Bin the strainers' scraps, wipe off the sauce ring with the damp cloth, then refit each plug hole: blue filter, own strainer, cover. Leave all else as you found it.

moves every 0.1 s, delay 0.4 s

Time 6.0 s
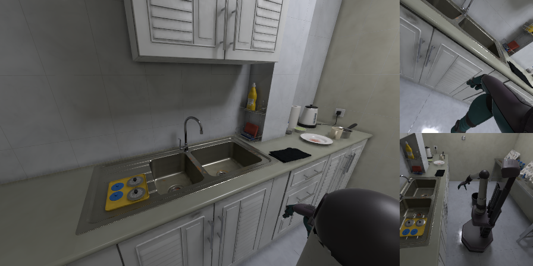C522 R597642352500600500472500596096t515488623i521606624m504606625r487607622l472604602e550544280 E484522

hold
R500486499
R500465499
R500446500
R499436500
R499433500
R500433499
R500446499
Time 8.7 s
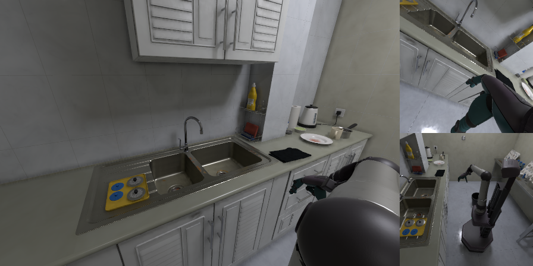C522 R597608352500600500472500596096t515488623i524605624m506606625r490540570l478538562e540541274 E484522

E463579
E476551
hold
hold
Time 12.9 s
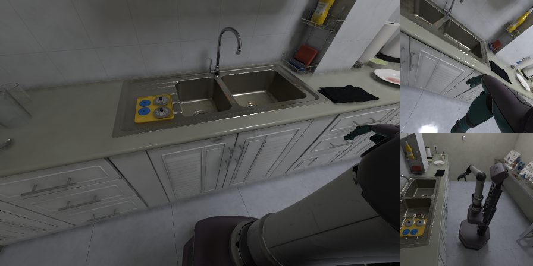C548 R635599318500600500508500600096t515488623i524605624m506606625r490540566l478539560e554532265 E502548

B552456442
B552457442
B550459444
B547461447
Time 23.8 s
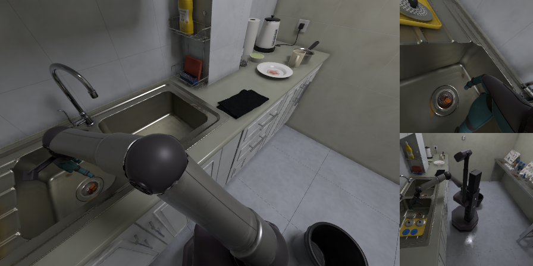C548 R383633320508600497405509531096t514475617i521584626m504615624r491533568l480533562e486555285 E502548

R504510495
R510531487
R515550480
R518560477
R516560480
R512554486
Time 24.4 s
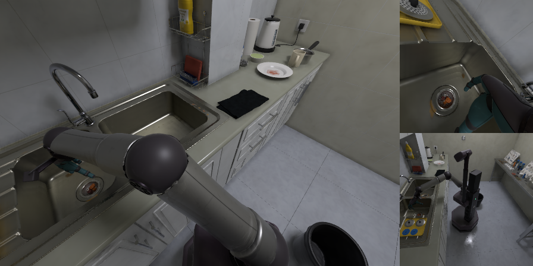C548 R384635320508600497405509531096t513472615i521582625m504615624r491533568l480533562e486555285 E502548

R507544492
R504533495
R502521497
R501511499
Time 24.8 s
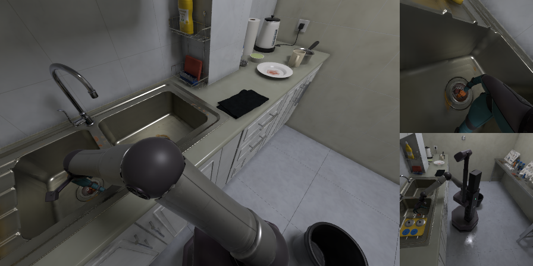C548 R389656313508600497405509531096t513472615i521582625m504615624r491533568l480533562e483556283 E502548

hold
hold
hold
Ri500496500m500505498
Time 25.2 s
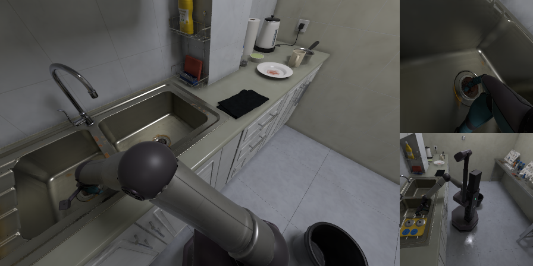C548 R390665312508600497405509531096t513472615i521582625m504615624r491533568l480533562e481559284 E502548

Ri500498500
R501499499i500498500
Ri500498501m500504499
Rm500503499
Ri500498500m500503499
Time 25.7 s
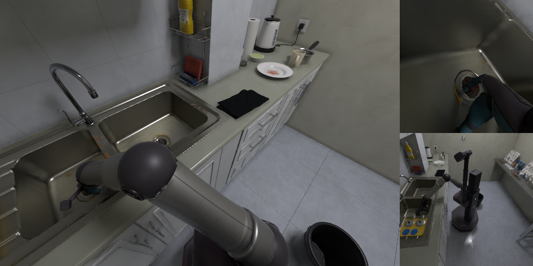C548 R390665312508600497405509531096t513472615i521580626m504618623r491533568l480533562e481559284 E502548

Ri500496500m500503499
Rm500504498
Rm500504498
hold
Rm499504498
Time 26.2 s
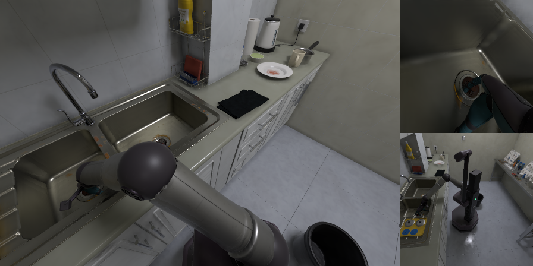C548 R390665312508600497405509531096t513472615i521578626m504622622r491533568l480533562e481559284 E502548

hold
Rm498504498
Rm497504498
R501498500
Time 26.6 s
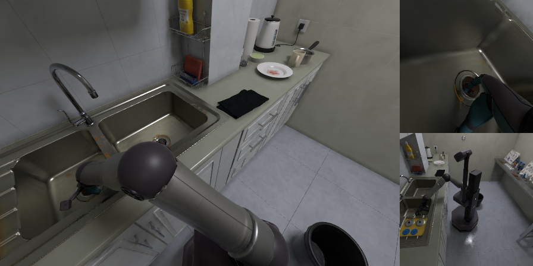C548 R390665312508600497405509531096t513472615i521578626m505622622r491533568l480533562e481559284 E502548

R501497499
R501492499m499504498
R501485499m501504498
R501479500m502504498
R500477500m503504499
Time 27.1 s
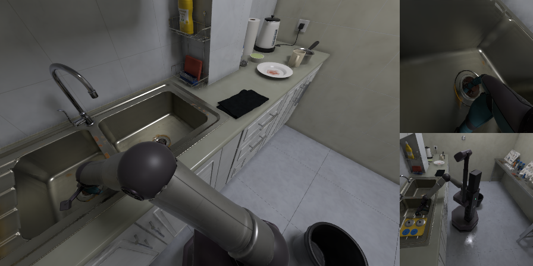C548 R390665312508600497405509531096t513472615i521578627m503622622r491533568l480533562e481559284 E502548

R497479500m502503499
R490482499m500502499
R479487499m497503499
R468493498
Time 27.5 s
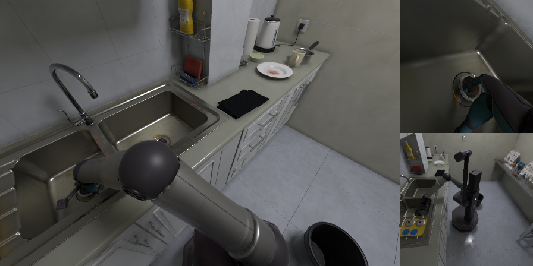C548 R390661312508600497405509531096t513472615i521578627m505622621r491533568l480533562e482557283 E502548

R464497498m497503499
R465500499m497504498
R473503499
R483508499
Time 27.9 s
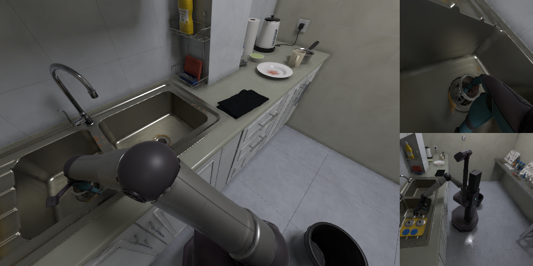C548 R384655311508600497405509531096t513472615i521577627m505622622r491533568l480533562e481559282 E502548

R492508499m499504498
R498506499m500504498
Rm501504498
Rm502504498
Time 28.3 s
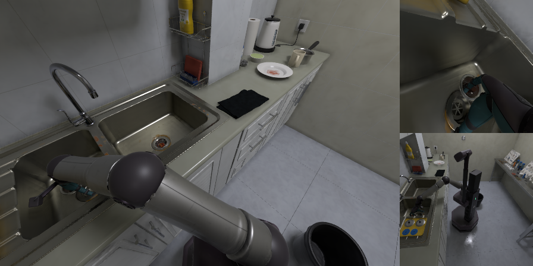C548 R375656311509600497405509531096t513472615i521578627m503622622r491533568l480533562e475565282 E502548

hold
hold
Rm499503499
Rt502527509i502496499m501472504r500507499l499506497
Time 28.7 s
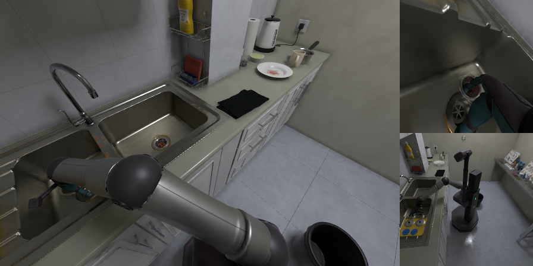C548 R373658311508600497405509531096t513472615i521578627m505622622r491533568l480533562e473567282 E502548

R500499500
R499493500
R497482501501500502500t500514502m500488500l500501500
R488479504502500504500m500488500
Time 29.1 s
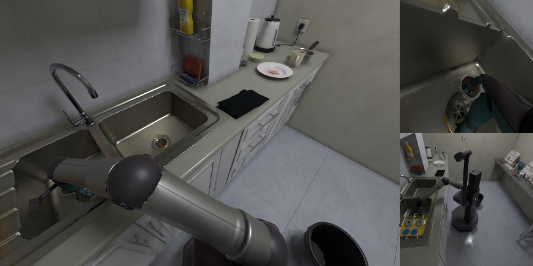C548 R373658311508600497405509531096t514476617i522576626m506618623r491534567l480535561e473567282 E502548

R475483509502500505500m500488500
R463493514502500506500t500503498m500488500
R454500517502500506500t500509500m500488500
R457507516502500506500t500512500m500493500
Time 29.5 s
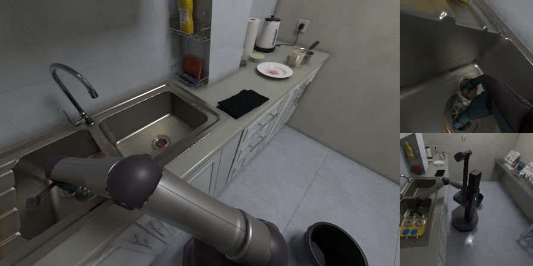C548 R372654311506600498405507531063t515504626i523574626m506590625r491540567l479539559e474567282 E502548

R466514512502500505500t500512500m500495500
R479519508t500506500i500499500m500499500
R489521504t500504499i500495499m500495499r499500499l500500499
R496517501t500504500i501498500m500498500l500500501
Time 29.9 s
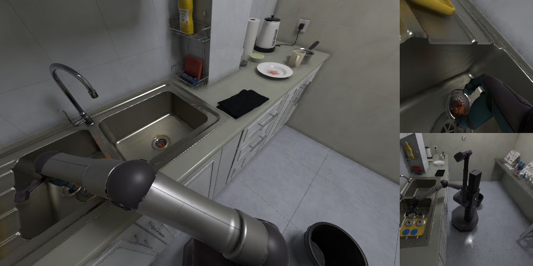C548 R358653317500600500405500531048t515511625i523574626m506575626r491540567l479539560e467580285 E502548

Rt500507499i500497499m500496499l500500499
R501506499t501516497i500494499m500493498r500500497l500500498
Rt501521495i499490498m499490497l501500497
Rt499496501i500503501m500503501r500501501l500500501
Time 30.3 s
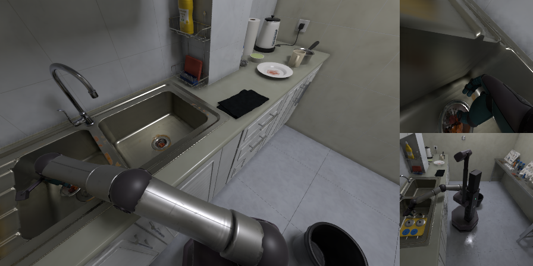C548 R352659319498600501405498531038t515518624i523571625m506572625r490540566l479539559e464589286 E502548

Rr500500502
Rt499486503l500500502
Rt500493501r500500501
Rt500496501
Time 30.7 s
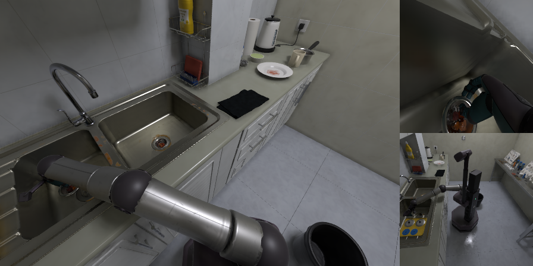C548 R352661319498600501405497531014t516536621i523564624m506565623r490540564l479539557e463591286 E502548

Rt501499500i498496500m497495501
Rt501509500i499493499
Rt500509501i499492499m498494500
R501499500500500501500t500509501i500492499m500493499
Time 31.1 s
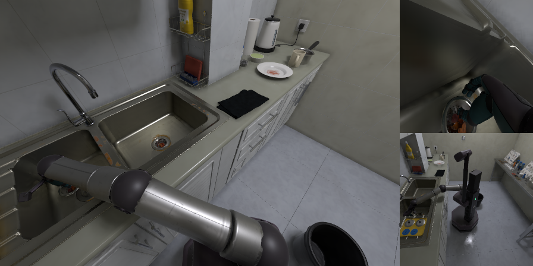C548 R352661319497600501405497531035t515522624i523571626m506572625r490540566l479539559e463591286 E502548

Rt501511500i499493499m500493499
Rt502512499i499493499m500493499
Rt502509499i499492498m500493498
Ri499492498m501492498
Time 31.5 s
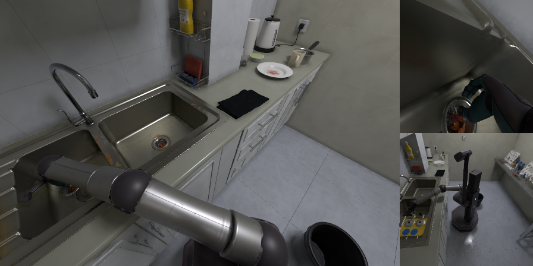C548 R352661319498600501405497531021t515529625i522564625m504566626r490540566l479539559e463591286 E502548

Rt500505498i499491496m501492497
Rt500506498i500490496
Rt499506497i500491496
Rt499509497m500496498
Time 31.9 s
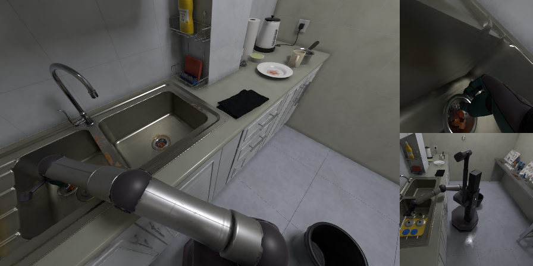C548 R352661319497600501405497531004t517538625i521557624m504557624r490540566l479539559e463590286 E502548

Rt499511496m500494498
Rt500514495m500493497
R501499499
R501492499t499504499m500499499
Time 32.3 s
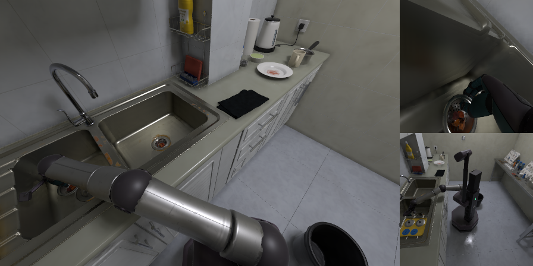C548 R352661319497600501405497531000t516538624i522553622m505552622r490540566l479539559e463590286 E502548

R502484498t499506499
R505473495500500500500t499509498m501498498
R511465489500499498500t500512498
R522464477499498497500t500514496m500496497
R532465467499497495500t501516495m500495497
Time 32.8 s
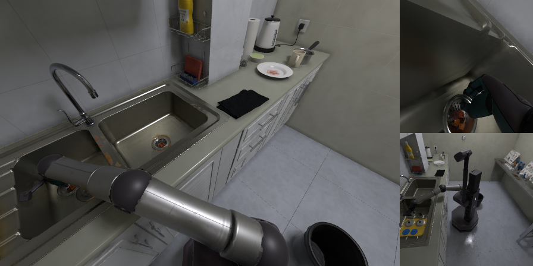C548 R352660319497600501405497531000t515539624i522552622m504551622r490540566l479539559e463590286 E502548

R537464461499495494500
R537459461498495493500e524453479
R531452467498495492500
R526444474498496492500
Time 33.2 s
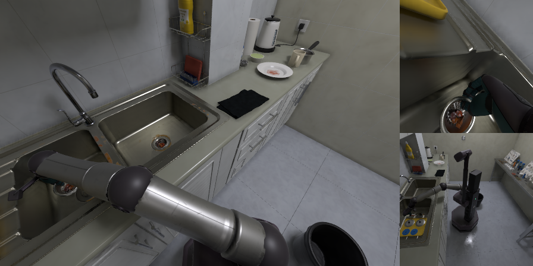C548 R356650314499600500405499530000t515540625i521551622m504552622r490540566l479539559e468576283 E502548

R519438481498497492500
R516435487498498493500
R516434490498498493500
R519435490498498493500
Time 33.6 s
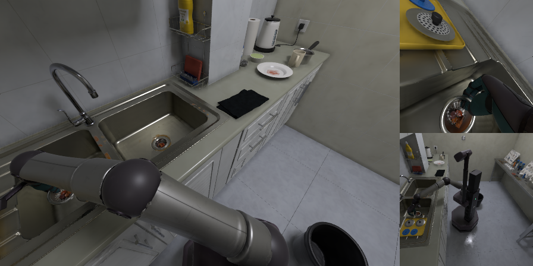C548 R367638304505600499403506526000t515540625i522552622m505552622r490540566l479539559e475564278 E502548

R529440490498498492500
R538448488498499492500
R549459487498500492500
R556470486498500492500
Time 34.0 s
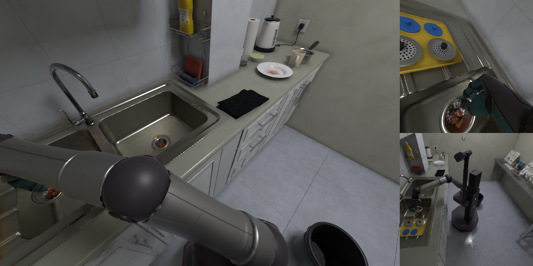C548 R373615298514599497404515522000t515540625i522552622m505552622r490540566l479539559e480557276 E502548

R559481486498500492500
R557488487498499493500
R543494491
R527497494499499497500
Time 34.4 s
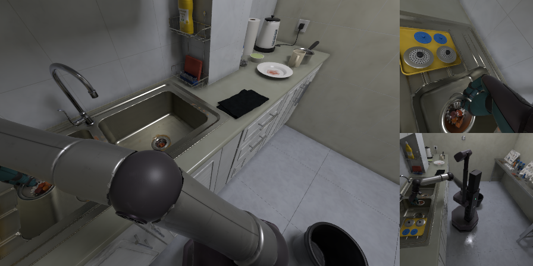C548 R386599294523597495405523521000t515540625i522552622m505552622r490540566l479539559e490548273 E502548

hold
R505499499
hold
hold
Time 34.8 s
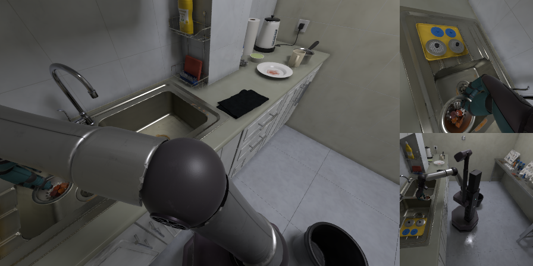C548 R402595291529595494407530520000t515540625i522552622m505552622r490540566l479539559e500541271 E502548

hold
R519499516500504499500
R536499532501507498500
R551499544501510498500
R555499547500511498500
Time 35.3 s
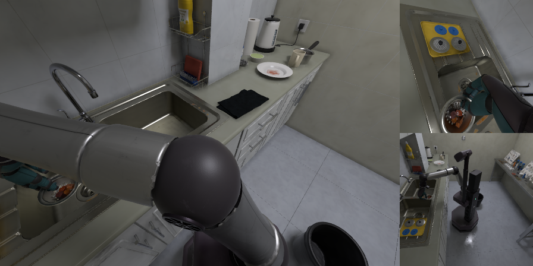C548 R405595290530595493407531519000t515540625i522552622m505552622r490540566l479539559e502539271 E502548

R556500548500511497500
R556500549500512497500
R555499548501512497500
R556499548501511497500
